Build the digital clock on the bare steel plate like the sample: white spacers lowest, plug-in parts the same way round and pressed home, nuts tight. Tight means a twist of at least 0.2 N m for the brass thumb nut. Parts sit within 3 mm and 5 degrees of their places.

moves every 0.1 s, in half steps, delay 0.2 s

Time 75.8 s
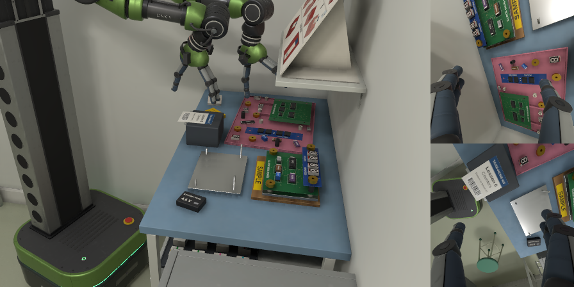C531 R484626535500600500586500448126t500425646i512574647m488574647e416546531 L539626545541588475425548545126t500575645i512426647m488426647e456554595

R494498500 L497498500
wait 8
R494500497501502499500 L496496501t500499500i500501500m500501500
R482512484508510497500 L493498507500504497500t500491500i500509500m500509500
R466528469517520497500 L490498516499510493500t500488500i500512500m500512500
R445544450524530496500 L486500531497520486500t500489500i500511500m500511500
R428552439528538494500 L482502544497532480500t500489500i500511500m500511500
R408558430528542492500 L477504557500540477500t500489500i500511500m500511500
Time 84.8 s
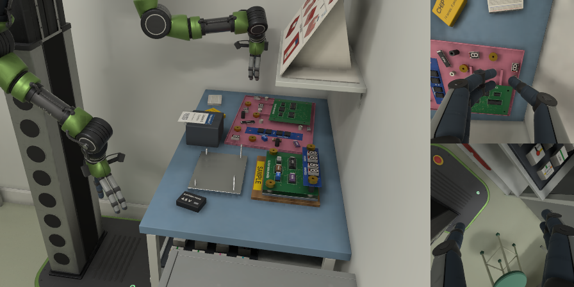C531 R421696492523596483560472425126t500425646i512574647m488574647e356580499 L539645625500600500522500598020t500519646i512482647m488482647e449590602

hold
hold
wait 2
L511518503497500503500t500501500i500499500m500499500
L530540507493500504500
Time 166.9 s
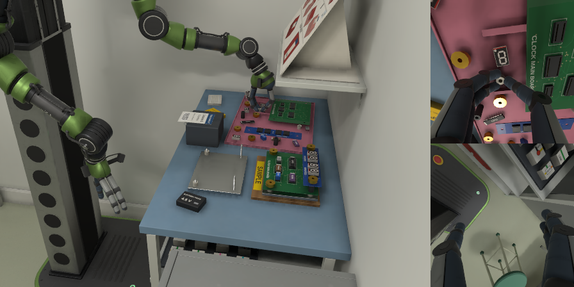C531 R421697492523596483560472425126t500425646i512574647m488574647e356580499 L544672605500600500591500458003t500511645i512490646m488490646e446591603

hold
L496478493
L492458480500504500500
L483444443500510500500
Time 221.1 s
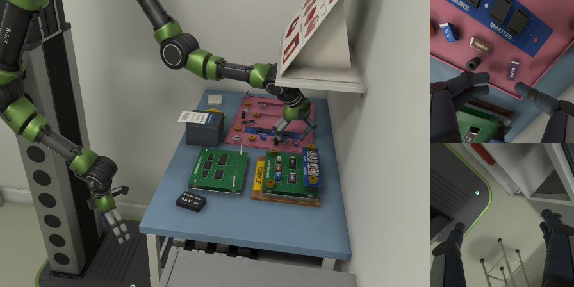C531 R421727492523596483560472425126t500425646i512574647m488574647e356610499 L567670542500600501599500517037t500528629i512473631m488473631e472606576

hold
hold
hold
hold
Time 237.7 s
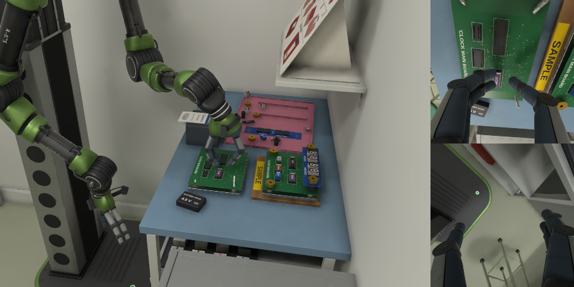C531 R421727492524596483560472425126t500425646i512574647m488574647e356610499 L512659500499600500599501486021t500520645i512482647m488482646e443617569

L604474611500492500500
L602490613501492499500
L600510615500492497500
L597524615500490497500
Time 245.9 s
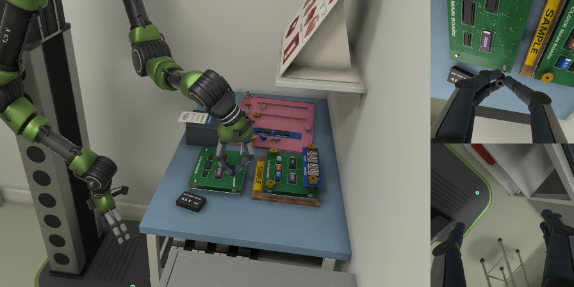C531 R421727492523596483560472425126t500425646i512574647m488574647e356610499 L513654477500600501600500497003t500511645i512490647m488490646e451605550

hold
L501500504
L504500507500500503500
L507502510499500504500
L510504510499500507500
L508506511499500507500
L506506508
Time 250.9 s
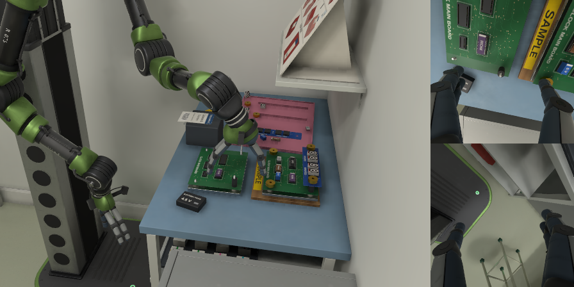C531 R421727492523596483560472425126t500425646i512574647m488574647e356610499 L515657478495600500600505497120t500569646i512432647m488432647e453604551

Lt500489499i500510499m500511499
Lt500489500i500511500m500511500
Lt500488500i500512500m500512500
Lt500487496i500513497m500513496
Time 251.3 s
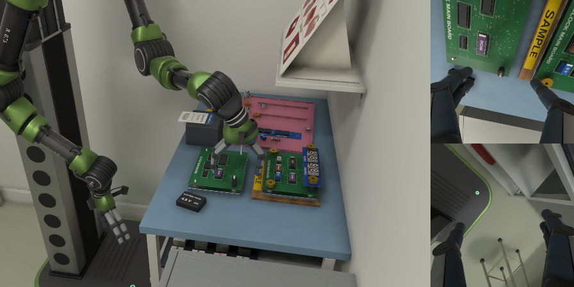C531 R421727492523596483560472425126t500425646i512574647m488574647e356610499 L515657478495600500600505497091t500555645i512446646m488447646e453604551

Lt500488492i500512493m500512492
Lt500486485i500513486m500513485
Lt500488488i500512487m500512488
Lt500489492i500511491m500511492
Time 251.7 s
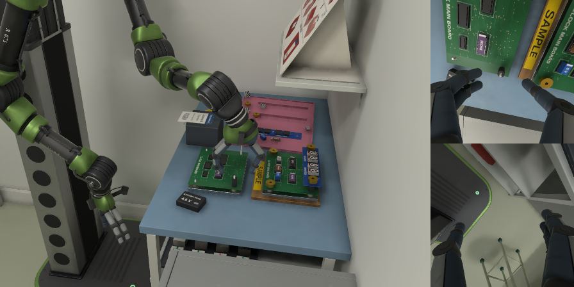C531 R421727492523596483560472425126t500425646i512574647m488574647e356610499 L515657478495600500600505497053t500536635i512465636m488466635e453604551

Lt500490497i500510496m500510497
Lt500490499i500511499m500512499
Lt500488500i500512500m500512500
Lt500498499i500501500m500501500
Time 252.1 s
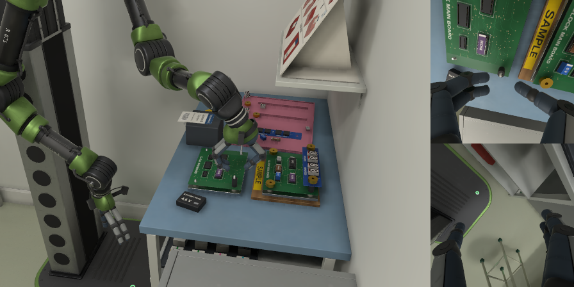C531 R421727492523596483560472425126t500425646i512574647m488574647e356610499 L515657478495600500600505497027t500523630i512478630m488479630e453604551

Lt500498500i500502500m500502500
Lt500499500i500501500
Lt500495499i500504499m500504499
Lt500499500i500501500m500501500
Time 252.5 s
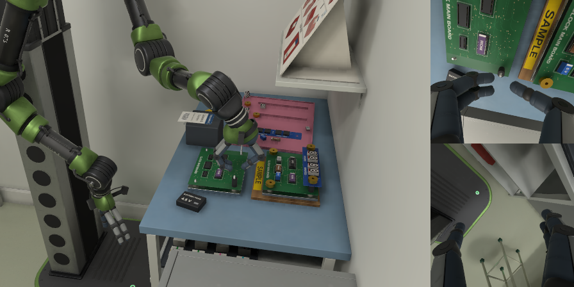C531 R421727492523596483560472425126t500425646i512574647m488574647e356610499 L515657478495600500600505497020t500519629i512481631m488482630e453604551

Lt500498499i500502499m500502499
Lt500499500i500502500m500502500
Li500501500m500501500
Lt500497499i500502500m500502500
Lt500500501i500501501m500500501
L499496501t500499500i500501500m500501500
Lt500501501m500500501
hold
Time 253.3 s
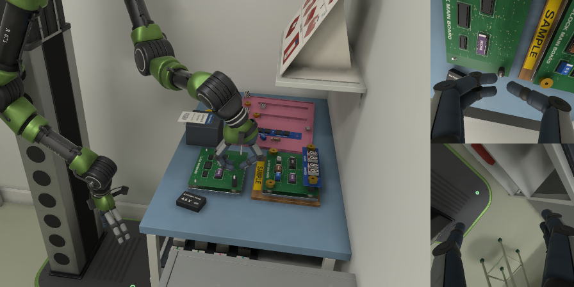C531 R421727492523596483560472425126t500425646i512574647m488574647e356610499 L515657478495600500600505497014t500516629i512485631m488485630e453604551

L500496506500498500500
L510500524501488499500
L521502550501476499500
L539506585501460499500
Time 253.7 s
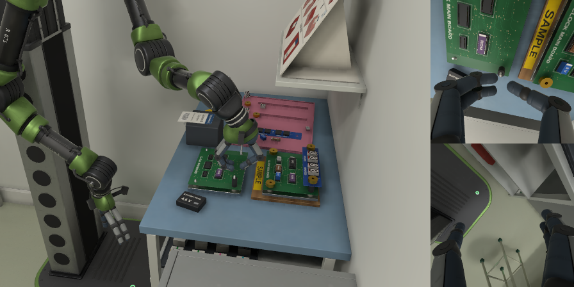C531 R421727492523596483560472425126t500425646i512574647m488574647e356610499 L515656479495600500600505499014t500516629i512485630m488485631e453604551

L555504612501448499500
L565504627503440497500
L568504633503436497500
L566504635503434497500
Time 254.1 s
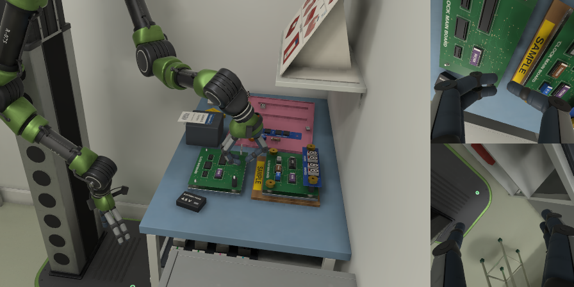C531 R421727492523596483560472425126t500425646i512574647m488574647e356610498 L523657495496600500597504526014t500516629i512485630m488485631e455607558

L565506633501434496500
L562508633500436494500
L558514634500438494500
L549526634500442494500
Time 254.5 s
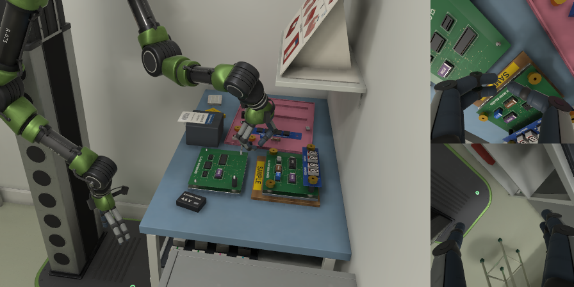C531 R421727492523596483560472425126t500425646i512574647m488574647e356610499 L535659517498600499580502560014t500516629i512485630m488485631e458610565

L539538630500444494500
L535548620501446496500
L537550605503446497500
L541538575503448500500
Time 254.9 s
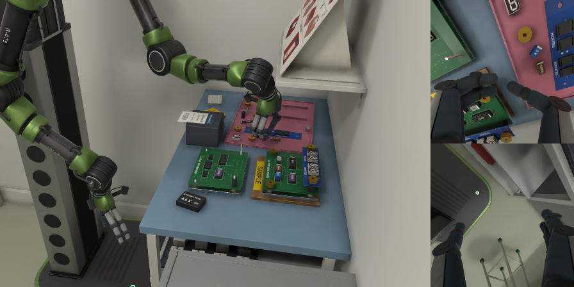C531 R421727492523596483560472425126t500425646i512574647m488574647e356610499 L542663537501600499558501581014t500516629i512485630m488485631e460612573

L541526547501450501500
L537512523501456504500
L530504510500464503500
L517498506500478503500
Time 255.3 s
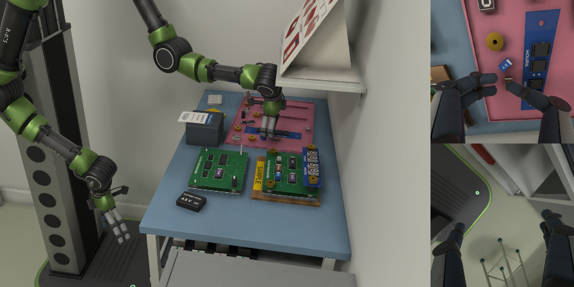C531 R421727492523596483560472425126t500425646i512574647m488574647e356610499 L549670549501600500531500595014t500516629i512485630m488485631e469607574

hold
L501496501
L499498501
hold
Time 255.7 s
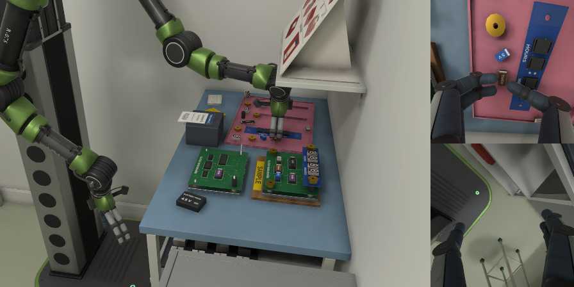C531 R421727492523596483560472425126t500425646i512574647m488574647e356610499 L552670550499600500519500598014t500516629i512485630m488485631e473604573

hold
hold
hold
L499500499
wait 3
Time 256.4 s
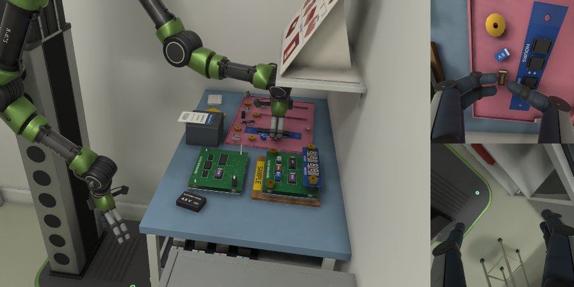C531 R421727492523596483560472425126t500425646i512574647m488574647e356610499 L552670550499600500519500598014t500516629i512485630m488485631e473604572

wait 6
L499516501
L499530501501500499500
L499528501
L499514501
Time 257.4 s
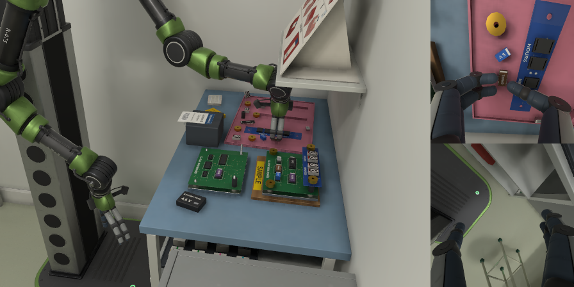C531 R421727492523596483560472425126t500425646i512574647m488574647e356610499 L552673550499600500519500598014t500516629i512485630m488485631e474603572

hold
hold
hold
Lt500496500i500504500m500505499
Lt500495500
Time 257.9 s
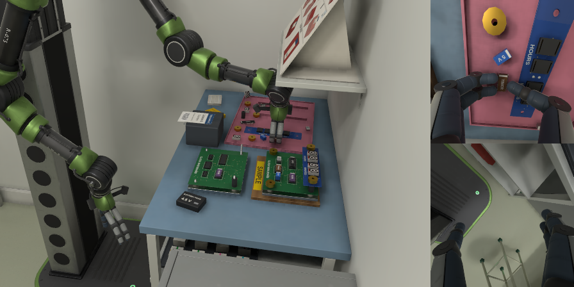C531 R421727492523596483560472425126t500425646i512574647m488574647e356610499 L552675550500600501519499598014t500516629i512485630m488485631e474603572

Lt500495500i500504501m500505500
Lt500500499i500502500m500501500
Lt500497498i500502499m500502499
Lt500496498i500502498m500503498
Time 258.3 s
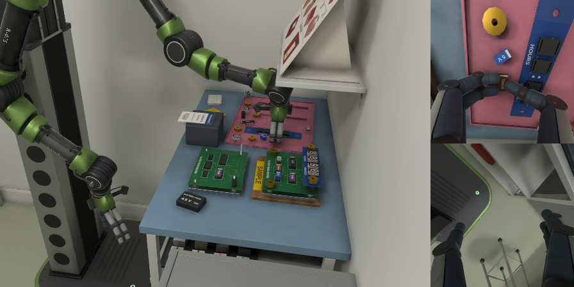C531 R421727492523596483560472425126t500425646i512574647m488574647e356610499 L552674550500600501519499598007t500512629i512488631m488489631e474603572

Lt500495498i500503498m500504498
Li500504498m500505498
Lt500494497m500506497
Li500505498
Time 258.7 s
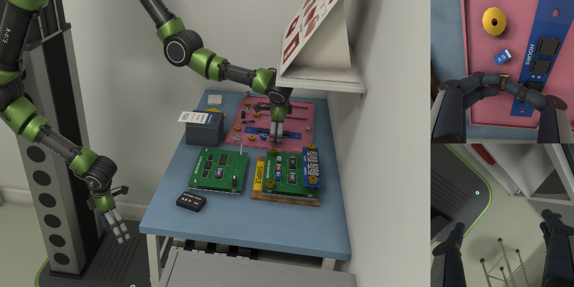C531 R421727492523596483560472425126t500425646i512574647m488574647e356610499 L552674550500600501519499598006t500512629i512488631m488488631e474603572

Lt500493496i500505497
hold
Lt500492495i500506497m500507496
L496492496499504499500
L492474486501510499500
L472462463501528499500
L442460436501554499500
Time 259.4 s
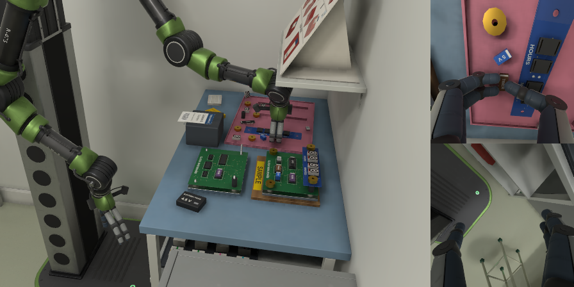C531 R421727492523596483560472425126t500425646i512574647m488574647e356610499 L552673549500600501521499598006t500512629i512488631m488488631e473604572

L414460419500572500500
L398452415500582500500
L393442418499582501500
L390440421497582503500
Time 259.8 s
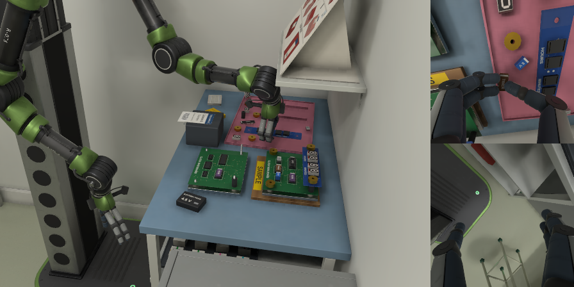C531 R421727492523596483560472425126t500425646i512574647m488574647e356610499 L538665535501600501559499581006t500512629i512488631m488488631e460611572

L387450421497582503500
L386470419499582501500
L384496418499582501500
L384520418500582500500
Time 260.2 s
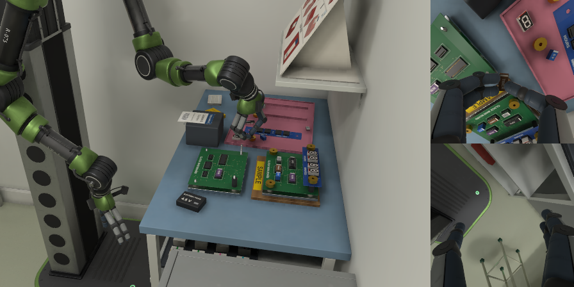C531 R421727492523596483560472425126t500425646i512574647m488574647e356610499 L519657521500600500590500544006t500512629i512488631m488488631e446617575

L391534422499578501500
L401540429499572501500
L418538440499560501500
L436532456499546501500
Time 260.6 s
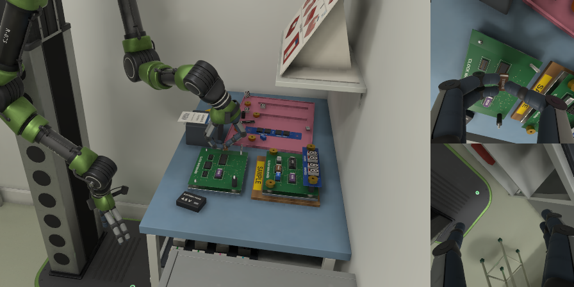C531 R421727492523596483560472425126t500425646i512574647m488574647e356610499 L501663508500600500600500500006t500512629i512488631m488488631e436620578

L459522470499530501500
hold
L490504496
hold
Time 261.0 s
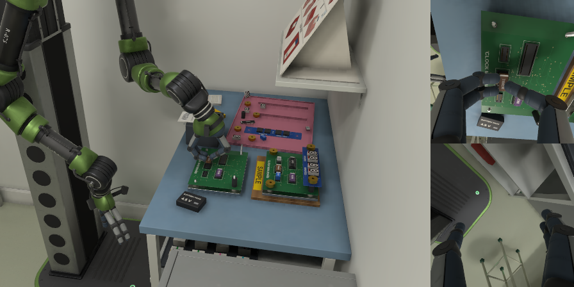C531 R421727492524596483560472425126t500425646i512574647m488574647e356610499 L495666503500600500599500483006t500512629i512488631m488488631e433621579

hold
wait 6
L501502501
L501504501500502497500
L501506501
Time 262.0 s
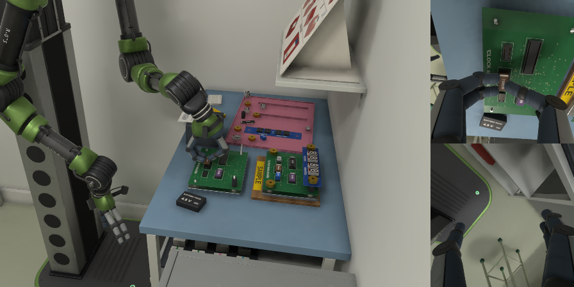C531 R421727492523596483560472425126t500425646i512574647m488574647e356610499 L494667503499600500599501483006t500512629i512488631m488488631e433621579

L500506503
L499506501
L500506500
L500506500
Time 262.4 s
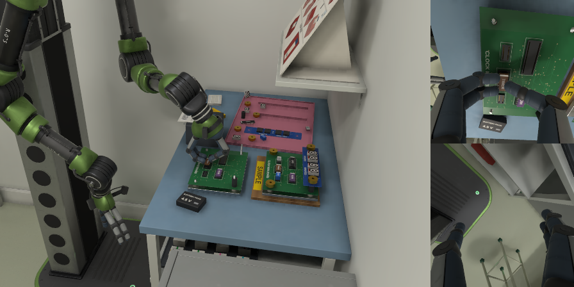C531 R421727492523596483560472425126t500425646i512574647m488574647e356610499 L495668503500600500598500482006t500512629i512488631m488488631e433621580

L500506500
hold
hold
hold
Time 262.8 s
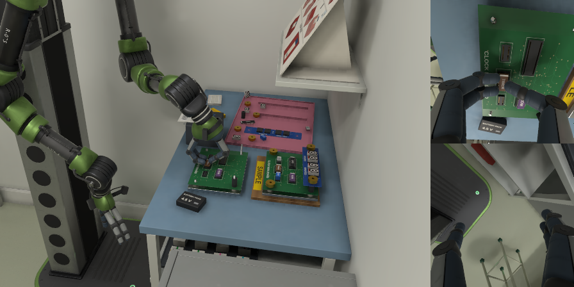C531 R421727492523596483560472425126t500425646i512574647m488574647e356610499 L495669503500600500598500482006t500512629i512488631m488488631e433621580

L499504501
L499508501
L499512501
L500516503
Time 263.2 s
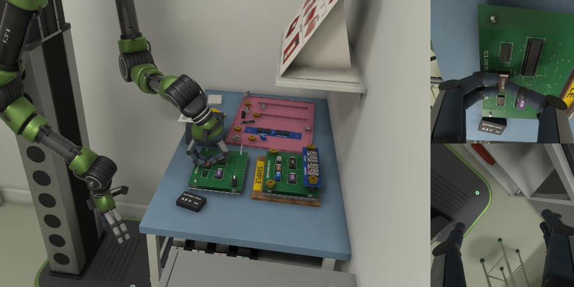C531 R421727492524596483560472425126t500425646i512574647m488574647e356610499 L495669503501600500598499482006t500512629i512488631m488488631e433621580

L500520503
L500524503
L499526504
L499530504
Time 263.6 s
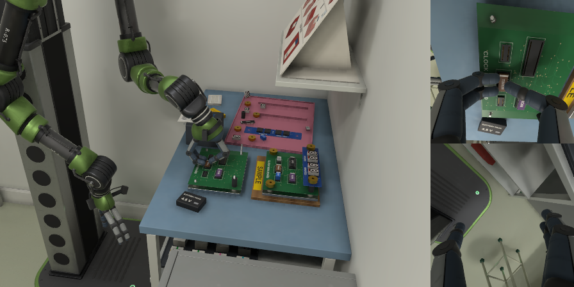C531 R421727492524596483560472425126t500425646i512574647m488574647e356610499 L495669503501600499598499482007t500512628i512488630m488488630e433621580

hold
hold
hold
L499532504504500504500
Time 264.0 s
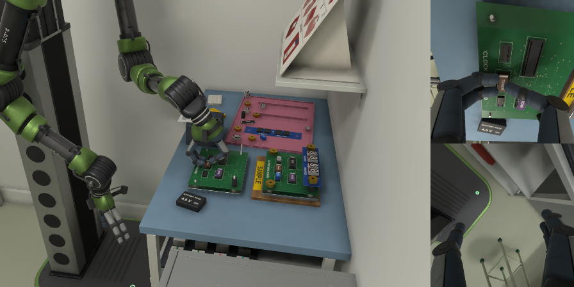C531 R421727492524596483560472425126t500425646i512574647m488574647e356610499 L495670503501600499598498482007t500512627i512487629m488487629e433621580

L500534503
L500536503
L497540503
hold
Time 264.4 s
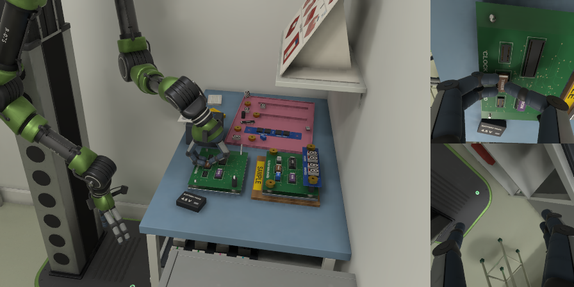C531 R421727492524596483560472425126t500425646i512574647m488574647e356610499 L495670503501600500598499482007t500511626i512487629m488487629e433621579

hold
L499538504504500504500
hold
hold
hold
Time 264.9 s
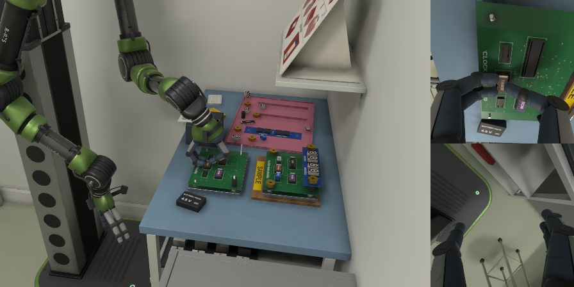C531 R421727492524596483560472425126t500425646i512574647m488574647e356610499 L495670503501600500598499482007t500511626i512487629m488487629e433621579

L499518501t500496500i500504500m500505500
L499502501t500500501i500501500m500501500
L500498500t500501500i500499500m500499500
L500494500t500503500i500497500m500497500
L500470500
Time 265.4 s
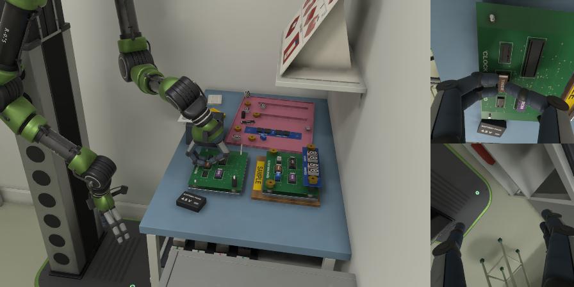C531 R421727492524596483560472425126t500425646i512574647m488574647e356611499 L495670503499600501598501482007t500511626i512487629m488487629e434621579

L499448501
L499450501t500503502i500498501m500498501
L499470501t500504502i500498501m500498501
Lt500504502
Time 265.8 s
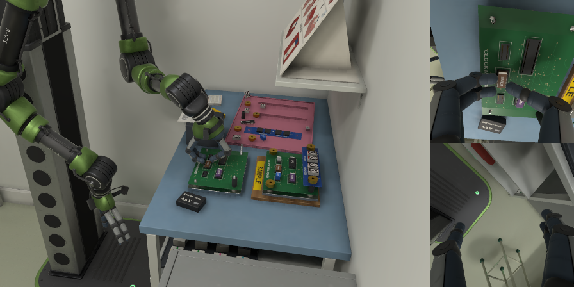C531 R421727492523596483560472425126t500425646i512574647m488574647e356610499 L495665503499600501598501482013t500514626i512484629m488484629e434621578

Lt500503502
Lm500499501
hold
Lt500503503i500497503m500497503
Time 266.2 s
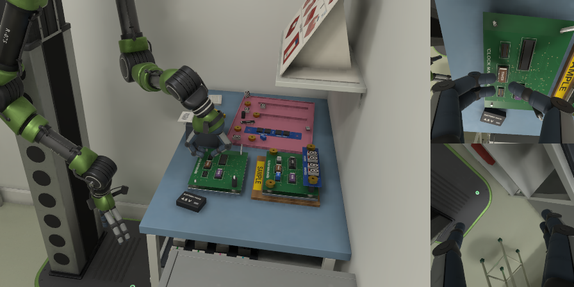C531 R421727492523596483560472425126t500425646i512574647m488574647e356610499 L495662503499600501598501482019t500519629i512483630m488482631e434621578

Lt500515512i500486512m500486511
Lt500535518i500466518m500466517
Lt500546513i500457513m500457513
Lt500539504i500462505m500463505
Lt500523498i500477499m500478499
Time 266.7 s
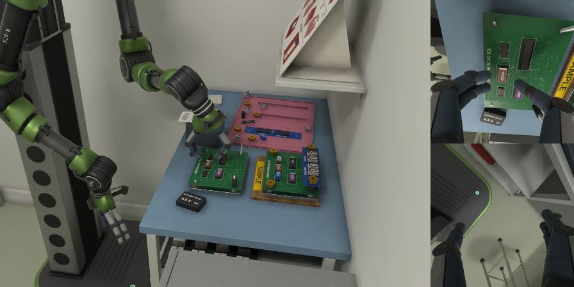C531 R421727492523596483560472425126t500425646i512574647m488574647e356610499 L495663503499600501598501482082t500551647i512452648m488452648e434621578

Lt500510498i500487498m500487498
Lm500493499
hold
Lt500491500i500508500m500510500
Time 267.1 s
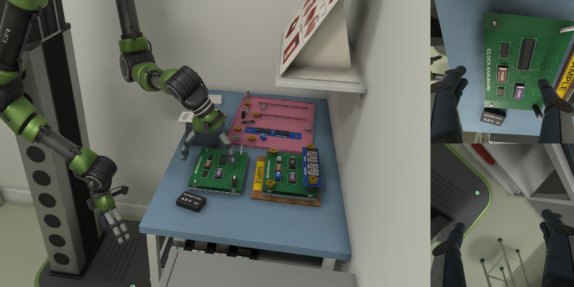C531 R421727492523596483560472425126t500425646i512574647m488574647e356610499 L495663503499600501598501482126t500574646i512428647m488429647e434621578

Lt500488500i500512500m500512500
Lt500489500i500511500m500511500
Lt500489499i500510499m500510499
Lt500489500i500510500m500511500
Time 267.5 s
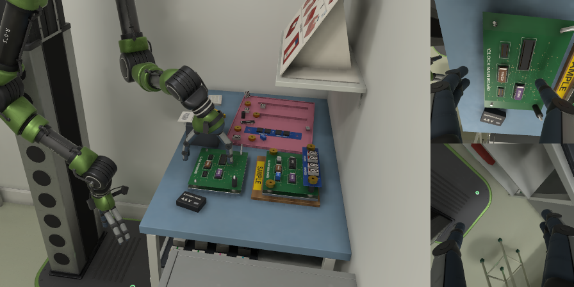C531 R421727492523596483560472425126t500425646i512574647m488574647e356610499 L495663503499600501598501482106t500563646i512439647m488439647e434621578

Lt500489500i500511500m500511500
Lt500488500i500512500m500512500
Lt500488500i500511500m500511500
Lt500488500i500511500m500512500
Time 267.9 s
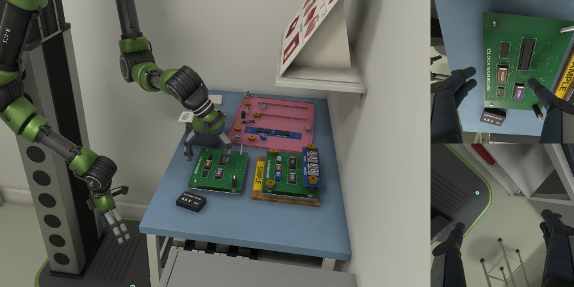C531 R421727492523596483560472425126t500425646i512574647m488574647e356610499 L495663503499600501598501482078t500548646i512453647m488453647e434621578

Lt500488500i500512500m500512500
Lt500488500i500512500m500512500
Lt500488500i500512500m500512500
Lt500488500i500512500m500512500
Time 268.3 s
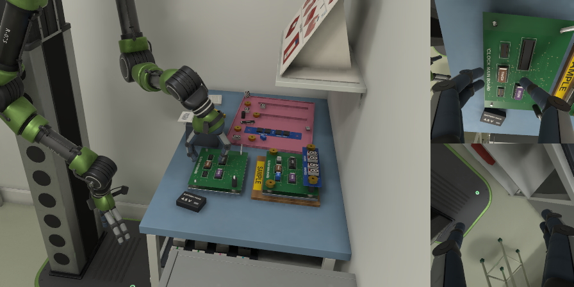C531 R421727492523596483560472425126t500425646i512574647m488574647e356610499 L495663503499600501598501482053t500535646i512465647m488465647e434621578

Lt500488500i500513500m500512500
Lt500497499i500503499m500502499
Lt500493498i500506499m500506499
Lt500498500i500502500m500502500
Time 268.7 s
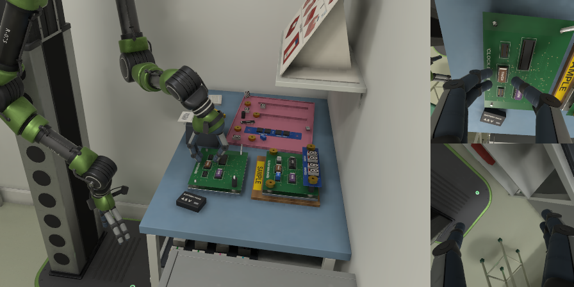C531 R421727492523596483560472425126t500425646i512574647m488574647e356610499 L495663503499600501598501482029t500523645i512477647m488477646e434621578

Lt500494499i500506499m500506499
Lt500491497i500508498m500507498
Lt500499500i500501500m500501500
L499498501t500497500i500503500m500503500
